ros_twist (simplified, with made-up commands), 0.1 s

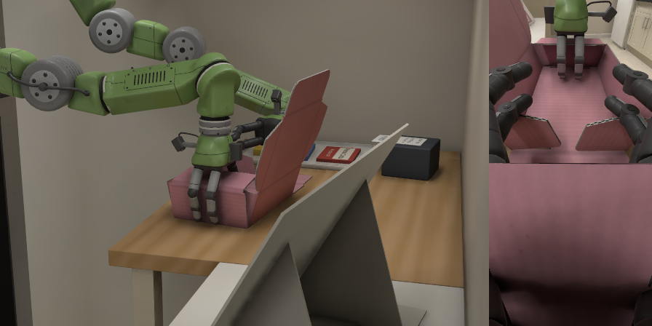R 550 -90 18, 0 -1 -100, 6 100 -1, 59, tips 18 -37 147, 18 38 147, -18 36 147, -18 -37 147. L 562 106 99, -6 -99 -13, -100 6 -1, 77, tips 19 48 146, 18 -45 146, -18 -49 146, -18 46 146. Base. Camera 1074 -1336 464, -34 91 -25, 94 35 0

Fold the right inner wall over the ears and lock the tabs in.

right_twist: {linear: {x: 0.000, y: 0.000, z: 0.000}, angular: {x: 0.00, y: 0.00, z: 0.00}}
right_gripper: {position: 0.060}
right_thumb: {thumb_x: 0.000, thumb_y: 0.000, thumb_z: 0.000}
right_index: {index_x: 0.000, index_y: 0.000, index_z: 0.000}
right_middle: {middle_x: 0.000, middle_y: 0.000, middle_z: 0.000}
right_ring: {ring_x: 0.000, ring_y: 0.000, ring_z: 0.000}
left_twist: {linear: {x: 0.003, y: -0.001, z: -0.014}, angular: {x: 0.00, y: 0.00, z: 0.00}}
left_gripper: {position: 0.069}
left_thumb: {thumb_x: 0.000, thumb_y: 0.034, thumb_z: 0.000}
left_index: {index_x: 0.000, index_y: 0.000, index_z: 0.000}
left_middle: {middle_x: 0.000, middle_y: 0.024, middle_z: -0.002}
left_ring: {ring_x: 0.000, ring_y: 0.000, ring_z: 0.000}
cmd_vel: {linear: {x: 0.000, y: 0.000}, angular: {z: 0.00}}
